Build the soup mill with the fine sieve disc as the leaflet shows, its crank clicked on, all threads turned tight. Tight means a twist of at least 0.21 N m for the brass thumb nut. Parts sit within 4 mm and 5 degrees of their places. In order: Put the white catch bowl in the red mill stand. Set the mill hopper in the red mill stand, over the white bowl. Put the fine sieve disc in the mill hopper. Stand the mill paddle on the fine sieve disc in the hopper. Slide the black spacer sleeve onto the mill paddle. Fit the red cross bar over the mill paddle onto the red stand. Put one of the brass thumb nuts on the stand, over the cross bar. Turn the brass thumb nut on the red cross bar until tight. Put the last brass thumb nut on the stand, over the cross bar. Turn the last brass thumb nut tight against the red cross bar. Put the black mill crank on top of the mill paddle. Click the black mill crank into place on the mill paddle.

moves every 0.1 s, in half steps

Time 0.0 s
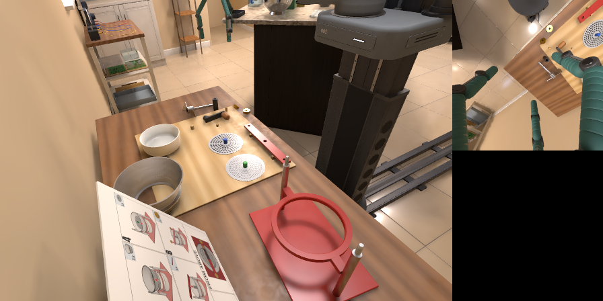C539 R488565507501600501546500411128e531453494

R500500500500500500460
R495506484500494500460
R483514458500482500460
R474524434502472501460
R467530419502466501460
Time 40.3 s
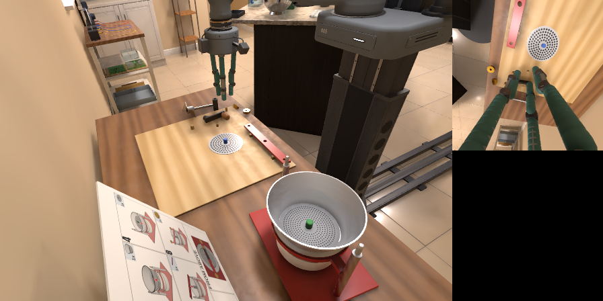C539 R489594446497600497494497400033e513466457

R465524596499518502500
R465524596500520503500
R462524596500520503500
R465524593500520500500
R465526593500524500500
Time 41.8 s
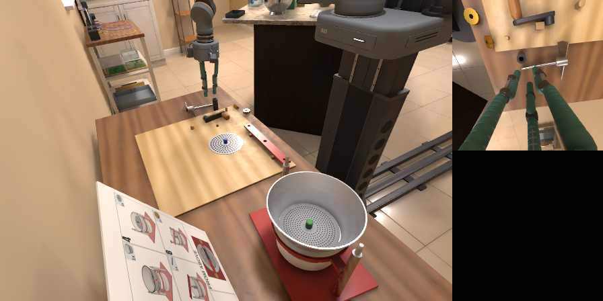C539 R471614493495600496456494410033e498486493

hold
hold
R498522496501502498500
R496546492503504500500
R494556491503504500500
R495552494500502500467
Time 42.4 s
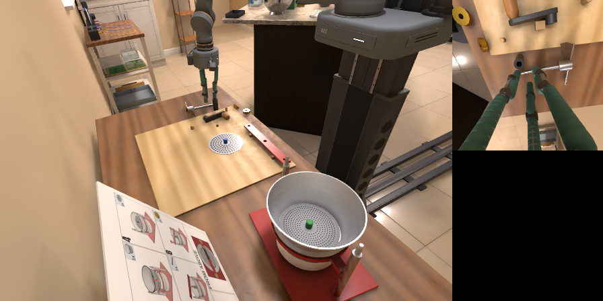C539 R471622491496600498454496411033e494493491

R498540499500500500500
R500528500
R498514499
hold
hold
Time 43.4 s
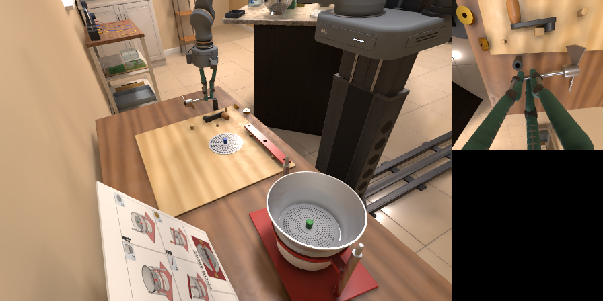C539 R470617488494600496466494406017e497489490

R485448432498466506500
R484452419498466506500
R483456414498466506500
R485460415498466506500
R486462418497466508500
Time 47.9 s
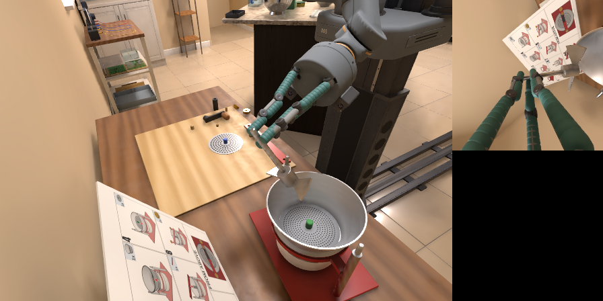C539 R512560333429527435514596524017e566499424

R556522481504494535500e530542452
R556526484506496536500e533550455
R559530486506498536500e538562451
R561536487504498535500e540572448
R551540490505498534500
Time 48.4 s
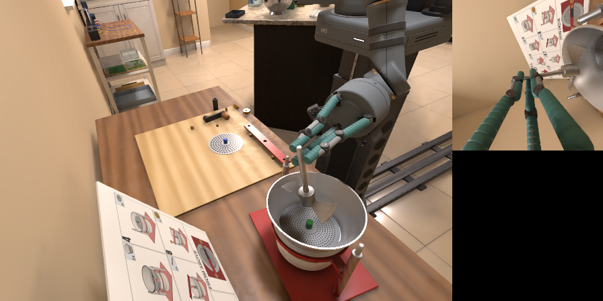C539 R528568329426505433480594528017e576515410

R539544494505500534500e529576454
R524540498504500528500e518568461
R511536498503500520500
R502520501
hold
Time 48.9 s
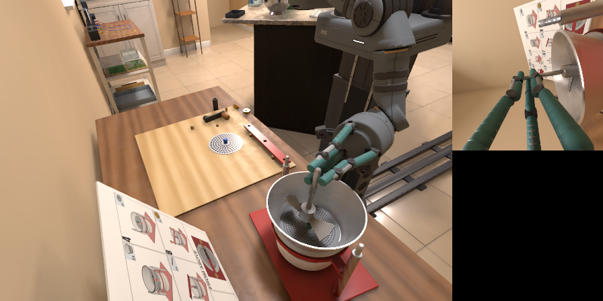C539 R534578328426491433460586531017e580532403

R502500501
hold
hold
hold
hold
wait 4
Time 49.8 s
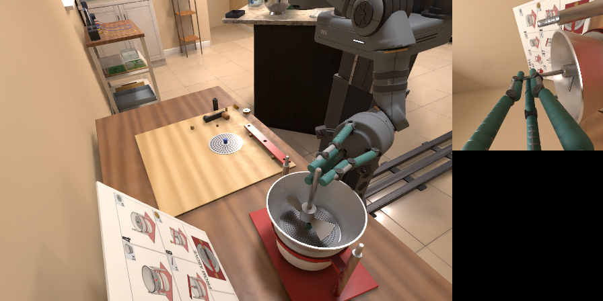C539 R534578328427491433461586532017e580532403

R501502498503494500500
R504508498504486498500
R506510499502484497500
R506510499502484497500
R504510498
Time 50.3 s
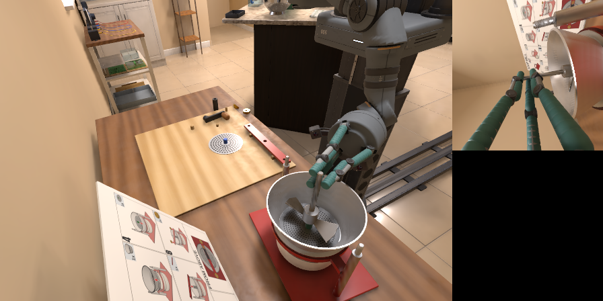C539 R535580327434495425459586529017e577529405

R503512500500496500500
R501514498500498500500
R500516500
R500510500
hold
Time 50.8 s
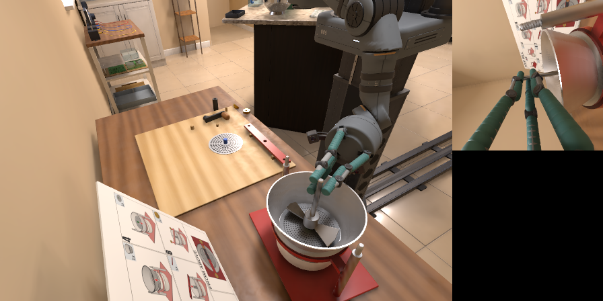C539 R536583327436495423459586529017e577532405

hold
hold
R500504500
R500508500
R500506500
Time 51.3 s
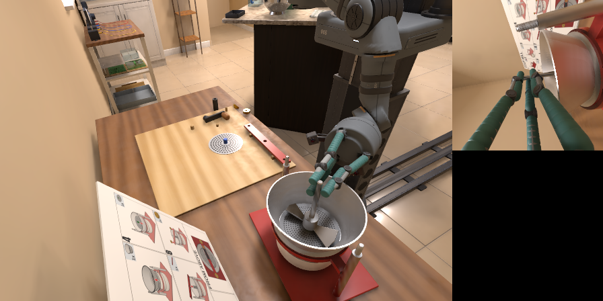C539 R536585327436495423459586529017e577533405

hold
hold
R502500501500500500512
hold
R500500500
hold
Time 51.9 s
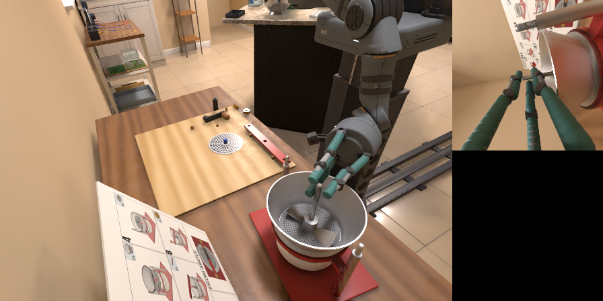C539 R536585327436495423459587529028e577533405

R500496500500500500510
R500470500
R500440500
R499418502
R500406500
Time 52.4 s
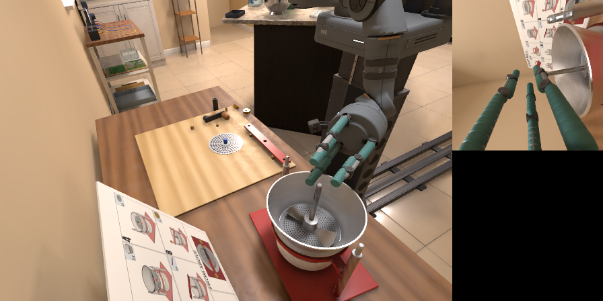C539 R536573327436495423459587529038e577522406

R500398500
R500400500
R500412500e499414494
R498434499e499438492
R499466494
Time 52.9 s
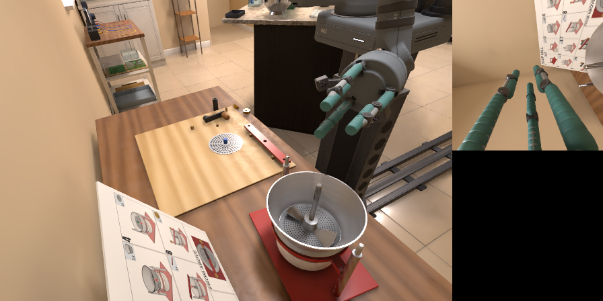C539 R536549327436496423459586529038e576498408

R499490502
hold
hold
hold
hold
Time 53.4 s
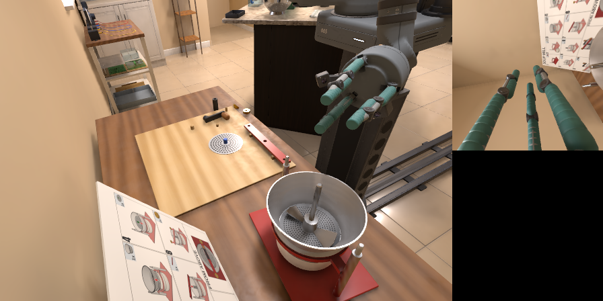C539 R536547327436495423459586529038e576498408

R497500500
R490498503500502500500
R474498506501508498500
R456496510501514498500
R441494516502518497500
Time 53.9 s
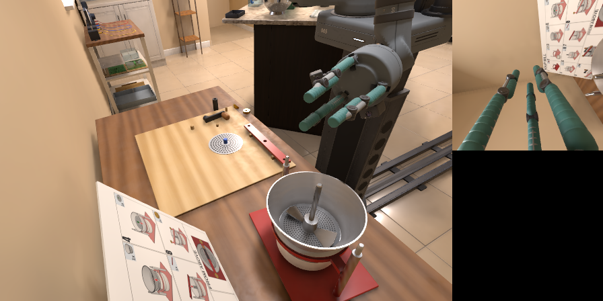C539 R529547329430496428462587532038e574497408

R426492523504524495500e475482490
R409492533504530495500e469478482
R401494542505534494500e465480484
R392494553506538492500e459478488
R390494566505542489500e456472485
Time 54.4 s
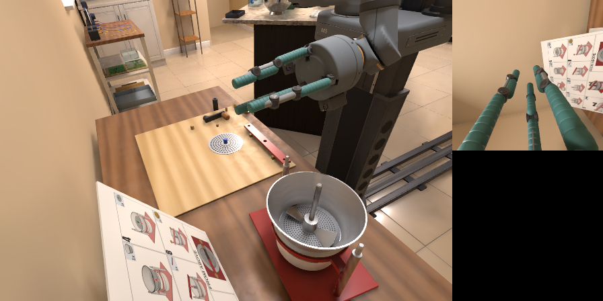C539 R502545340412504453480587545038e565491405

R389496578505546486500
R392500587505550484500
R400504600504552481500
R412508611502554477500
R427512615499554474500
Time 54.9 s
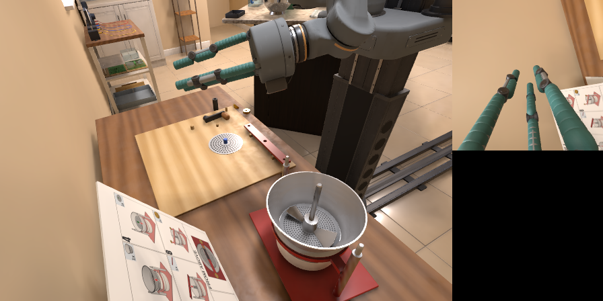C539 R474546367403522500520585549038e551484405

R443516616498554472500e448454487
R461520618497556470500e450446481
R483524609492554470500e457456498
R499526603487554466500e458464514
R515524595483552465500e461466519
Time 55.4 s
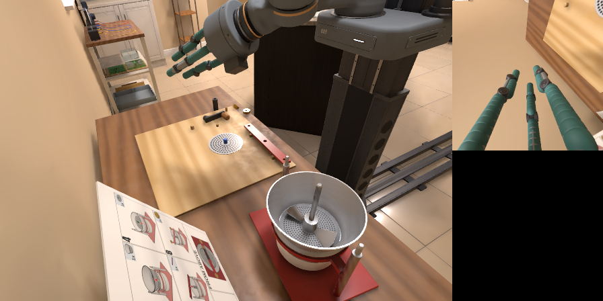C539 R467552398426551543563575521038e538473405

R530524578480550466500e468468521
R539524558478548469500e475468524
R547522541475546470500e480470525
R549518528471544472500e484470525
R548514512469542475500e488472526
